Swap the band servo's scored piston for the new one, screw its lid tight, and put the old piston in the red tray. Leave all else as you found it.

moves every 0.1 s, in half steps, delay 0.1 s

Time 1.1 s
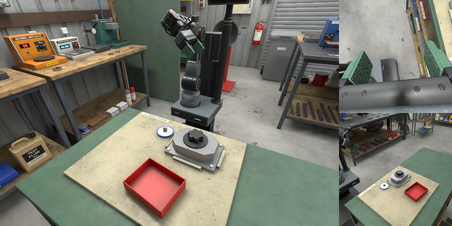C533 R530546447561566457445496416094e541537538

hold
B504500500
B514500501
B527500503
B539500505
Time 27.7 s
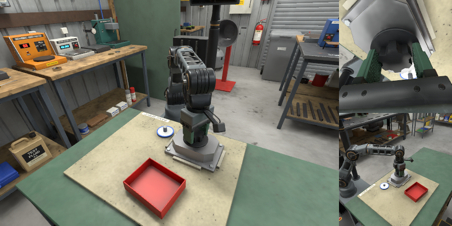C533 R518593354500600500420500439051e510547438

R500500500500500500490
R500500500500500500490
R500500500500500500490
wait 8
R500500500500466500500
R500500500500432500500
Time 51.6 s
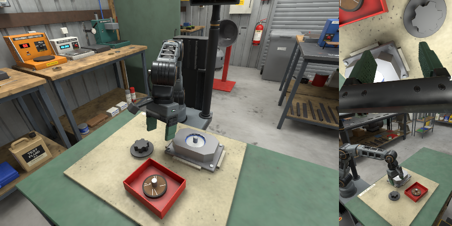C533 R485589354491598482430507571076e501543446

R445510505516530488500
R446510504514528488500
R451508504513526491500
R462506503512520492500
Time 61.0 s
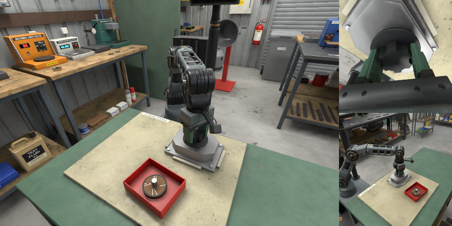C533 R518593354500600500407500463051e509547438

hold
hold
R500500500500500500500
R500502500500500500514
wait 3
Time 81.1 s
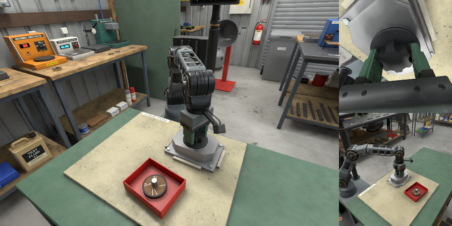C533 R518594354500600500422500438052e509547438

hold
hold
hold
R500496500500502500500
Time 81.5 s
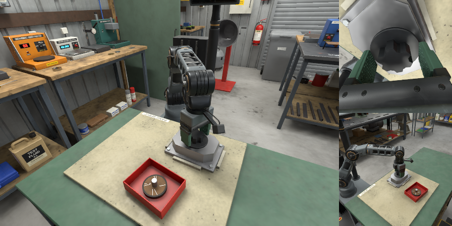C533 R518594354500600500420500440076e509547438

R500480500
R501458502
R499434507497500499500
R497422513493500499500
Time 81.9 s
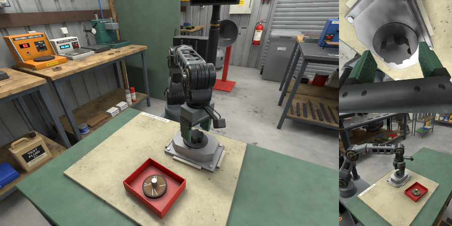C533 R518588354500600500420500440076e510547438

R496432515479500499500
R499452516467500496500
R499460521464500495500
R496462524462500496500
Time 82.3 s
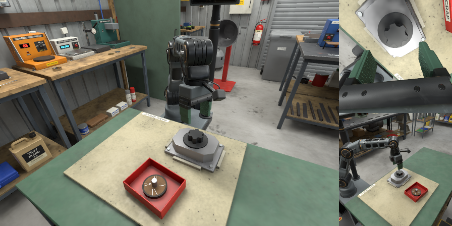C533 R518574358502598479420489441076e508541451

R496464524462500496500
R496466524466500494500
R497474517474500497500
R499482512483500497500
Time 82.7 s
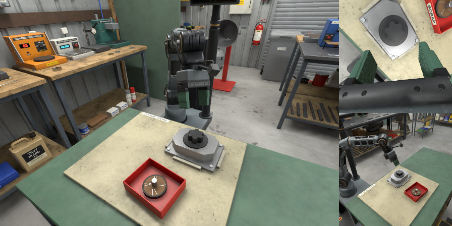C533 R517567363504590456419477446076e506537468

R501492506492500497500
R498498501497500499500
hold
R500500500
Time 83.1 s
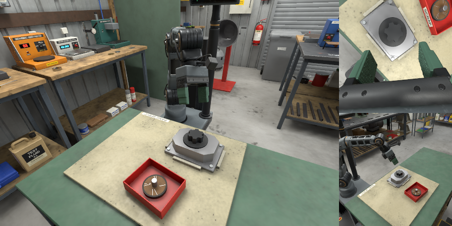C533 R517566364505588452419476446076e506537471

hold
hold
hold
hold
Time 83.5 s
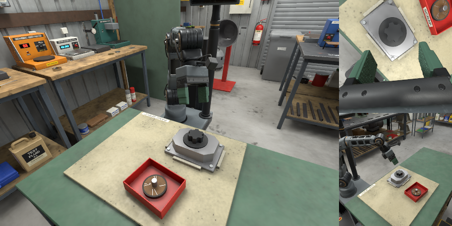C533 R517566364505588453419476446076e506537471

hold
hold
hold
hold
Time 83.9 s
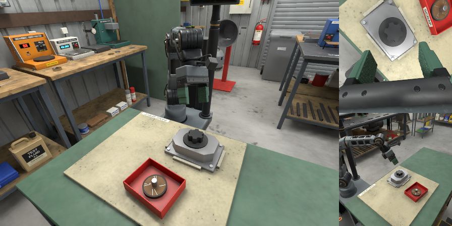C533 R517566364505588453419476446076e506537471

done
